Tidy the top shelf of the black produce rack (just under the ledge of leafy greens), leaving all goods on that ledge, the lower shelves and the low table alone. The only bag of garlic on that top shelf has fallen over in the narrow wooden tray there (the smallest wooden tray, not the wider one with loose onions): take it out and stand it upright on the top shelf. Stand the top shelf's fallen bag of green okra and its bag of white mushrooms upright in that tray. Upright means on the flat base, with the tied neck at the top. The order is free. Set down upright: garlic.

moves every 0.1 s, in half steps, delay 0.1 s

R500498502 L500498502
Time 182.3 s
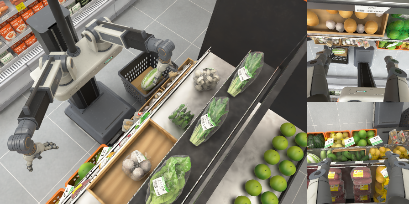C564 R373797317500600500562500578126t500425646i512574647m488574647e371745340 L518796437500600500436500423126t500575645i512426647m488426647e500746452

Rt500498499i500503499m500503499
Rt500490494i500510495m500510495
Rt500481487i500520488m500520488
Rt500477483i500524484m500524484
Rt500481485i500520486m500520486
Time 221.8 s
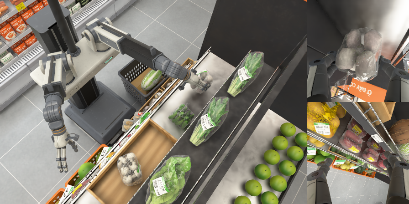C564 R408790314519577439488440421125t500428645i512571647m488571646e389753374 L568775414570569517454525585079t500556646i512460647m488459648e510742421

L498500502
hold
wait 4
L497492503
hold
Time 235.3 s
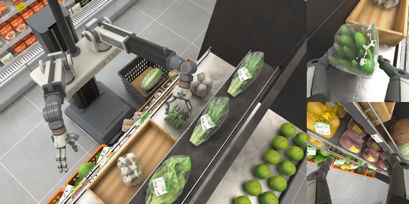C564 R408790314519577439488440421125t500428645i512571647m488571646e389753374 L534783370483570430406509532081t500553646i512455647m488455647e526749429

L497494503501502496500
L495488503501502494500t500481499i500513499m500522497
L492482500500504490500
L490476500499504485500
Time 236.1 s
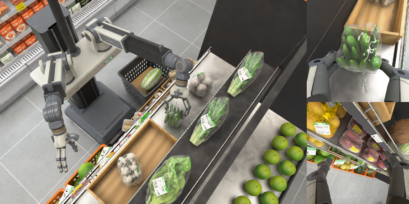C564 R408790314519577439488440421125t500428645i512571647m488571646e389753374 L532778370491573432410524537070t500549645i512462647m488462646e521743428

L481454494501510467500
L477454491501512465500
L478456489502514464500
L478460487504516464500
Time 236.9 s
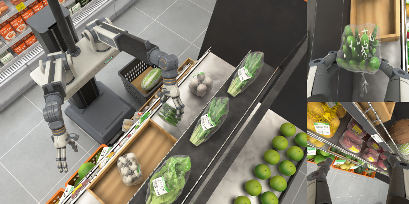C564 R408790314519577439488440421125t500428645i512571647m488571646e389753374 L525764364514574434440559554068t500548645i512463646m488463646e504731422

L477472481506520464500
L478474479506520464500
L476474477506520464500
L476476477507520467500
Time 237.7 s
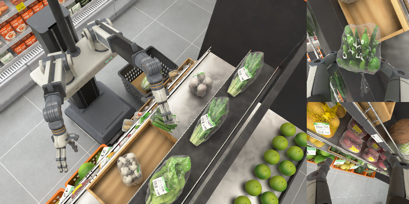C564 R408790314519577439488440421125t500428645i512571647m488571646e389753374 L516755354530569434490571570068t500548645i512463646m488463646e488726414

L470490467509520465500
L470492467509522465500
L469496465511524468500
L467500464511522470500
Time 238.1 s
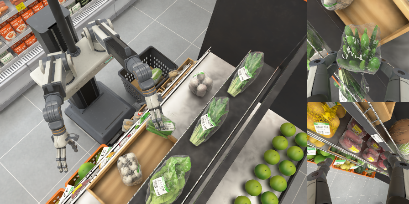C564 R408790314519577439488440421125t500428645i512571647m488571646e389753374 L511754346536566434518564575068t500548645i512463646m488463646e480726407

L465506464511522470500
L467510464511520470500
L471514465511518470500
L476520468510514471500
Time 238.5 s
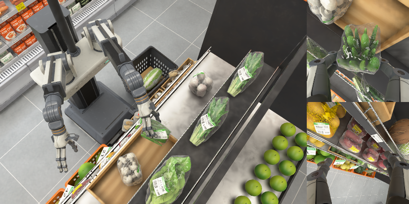C564 R408790314519577439488440421125t500428645i512571647m488571646e389753374 L505756338540563434541552575068t500548645i512463646m488463646e473729400

L477530473511512476500
L481540475512510480500
L485550483514506484500
L488552487514502491500
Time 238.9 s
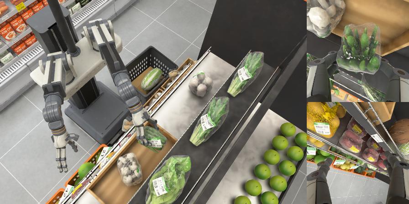C564 R408790314519577439488440421125t500428645i512571647m488571646e389753374 L501764332545562436555538575068t500548645i512463646m488463646e466736394

L491548492513500495500
L497540497511498496500
L500534500509498496500
L500524500505498497500
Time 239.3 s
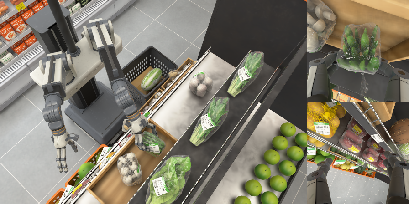C564 R408790314519577439488440421125t500428645i512571647m488571646e389753374 L500775330548565442556529578067t500548645i512463646m488463646e464743389

L498512502502498498500
hold
hold
hold
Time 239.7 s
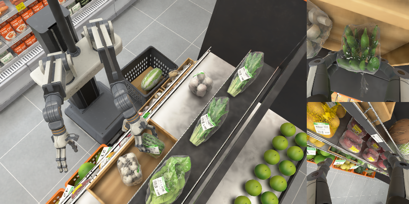C564 R408790314519577439488440421125t500428645i512571647m488571646e389753374 L500778329549566443555527579067t500548645i512463646m488463646e463746387

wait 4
L499492504
hold
L499494504
hold
L499498504
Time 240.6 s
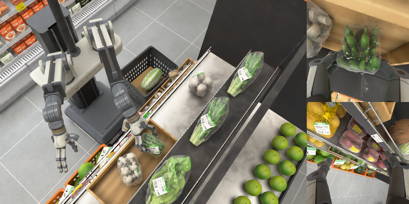C564 R408790314519577439488440421125t500428645i512571647m488571646e389753374 L500777329549566443555527579067t500548645i512463646m488463646e463746387

L499504504
L499512506
L499514506
L499512504
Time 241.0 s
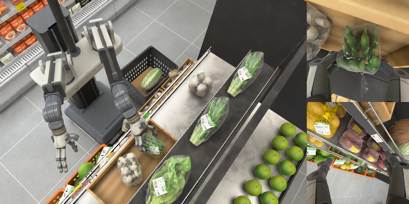C564 R408790314519577439488440421125t500428645i512571647m488571646e389753374 L500780330549566443555527579067t500548645i512463646m488463646e463747387

L499510504
L499508504
L500506502
hold
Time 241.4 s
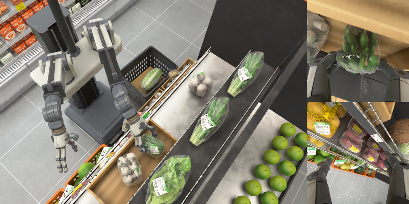C564 R407790314519577439488440421125t500428645i512571647m488571646e389753374 L500781330550565443555526579067t500547645i512463646m488463646e463749388

hold
L500506502t500489500i500505500m500511499
Lt500501500i500500501m500500501
Lt500502500i500499500m500499500
Lt500503500i500498500m500498500
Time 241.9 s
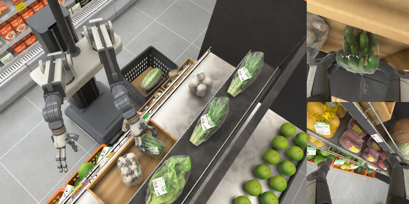C564 R407790314519577439488440421125t500428645i512571647m488571646e389753374 L500781330550565443555526579069t500547645i512461647m488461647e463750387

Lt500503500i500497499m500498499
Lt500506500i500489499m500490499
Lt500515500i500479499m500481499
Lt500524498i500471498m500471498
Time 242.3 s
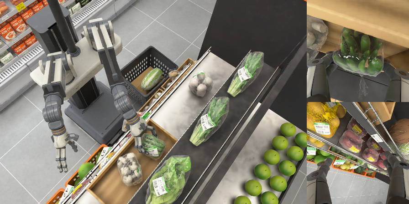C564 R407790314519577439488440421125t500428645i512571647m488571646e389753374 L500782330550566443555526579080t500553645i512456647m488455646e463750387

Lt500517500i500480499m500481500
Lt500506500i500489500m500490500
Lt500499501i500498501
Li500501501
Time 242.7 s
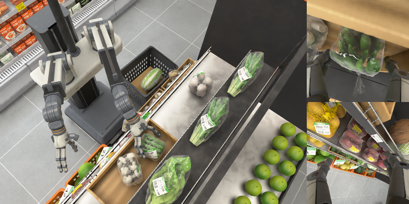C564 R408790314519577439488440421125t500428645i512571647m488571646e389753374 L500782330549566443555527579125t500572645i512429646m488430646e463750387

Lt500499501
hold
L496492507t500499500
L491482514
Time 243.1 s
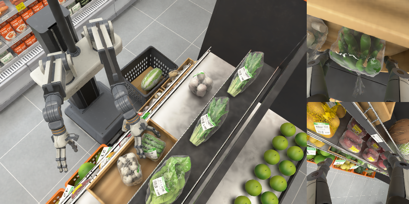C564 R408790314519577439488440421125t500428645i512571647m488571646e389753374 L500782330549566443555527579123t500571646i512430646m488430646e463750387

L483470523
L475460531
L467450540
L459440547
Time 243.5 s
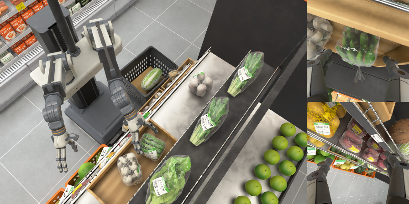C564 R408790314519577439488440421125t500428645i512571647m488571646e389753374 L496777334549566443555527579123t500570645i512431646m488430646e460746391

L456434552
L453432555
L459436550
L464446543
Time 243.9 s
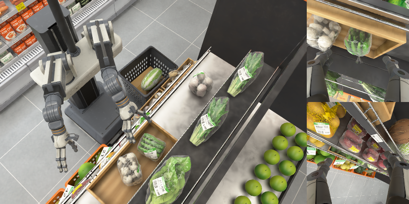C564 R407790314519577439488440421125t500428645i512571647m488571646e389753374 L487764344549566443555527579123t500570645i512431646m488430646e453737400

L477462530
L488482516
hold
hold
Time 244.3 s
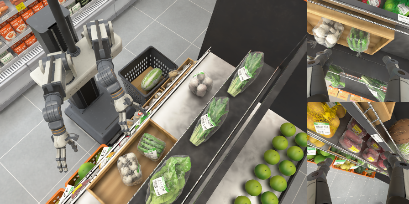C564 R407790314519577439488440421125t500428645i512571647m488571646e389753374 L483758349549566443555527579123t500570645i512431646m488430646e448730405

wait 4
L500498502
hold
hold
L502498502
hold
hold
hold
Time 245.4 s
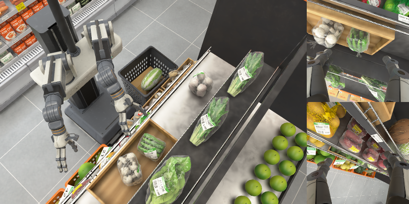C564 R407790314519577439488440421125t500428645i512571647m488571646e389753374 L483758349549566443555527579123t500570645i512431646m488430646e448731405

hold
hold
hold
hold
